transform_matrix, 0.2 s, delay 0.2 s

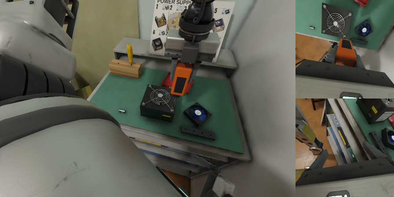R 230 -13 29, 16 76 -63, 86 21 47, 110. L 359 167 276, 0 -1 -100, 50 -87 1, 42. Base. Head 44 51. Camera 94 52 507, 46 44 -78, 69 -72 0
right matrix: -0.487 0.858 0.162 0.230 0.618 0.207 0.758 -0.013 0.617 0.470 -0.631 0.029; gripper: 0.110
left matrix: 0.867 0.499 0.001 0.359 0.499 -0.867 -0.011 0.167 -0.004 0.010 -1.000 0.276; gripper: 0.042
base: 0.000 0.000 0.000
head: 0.766 0.889

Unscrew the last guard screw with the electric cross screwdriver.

right matrix: -0.486 0.859 0.162 0.231 0.618 0.207 0.758 -0.013 0.618 0.468 -0.632 0.029
left matrix: 0.867 0.499 -0.004 0.359 0.499 -0.866 -0.009 0.168 -0.008 0.006 -1.000 0.269; gripper: 0.032
head: 0.764 0.888
